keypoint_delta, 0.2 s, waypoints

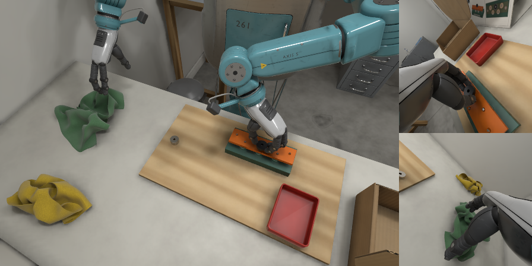R -272 463 524, 0 100 0, -44 0 -90, 96, tips 15 -12 123, 21 106 124, 4 106 125. L 137 513 310, 0 100 0, -83 0 56, 20, tips 15 -29 124, 21 -65 125, 4 -63 124. Base. Camera 592, -4 83 56, 100 5 0

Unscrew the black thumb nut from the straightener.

R500500500499499500502499499 L501500499510501486491501514t503485496i499509498m500502499 B499500500
